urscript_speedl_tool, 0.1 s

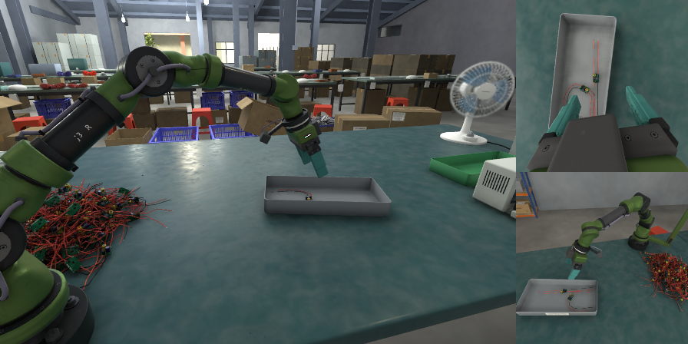R 151 270 672, 42 90 10, 23 0 -97, 85. Camera 1175, 0 40 92, 100 0 0

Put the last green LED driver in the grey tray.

speedl(in_tool([-0.035, 0.018, -0.044, 0.07, -0.12, -0.11]), a=5)
rq_move(0)
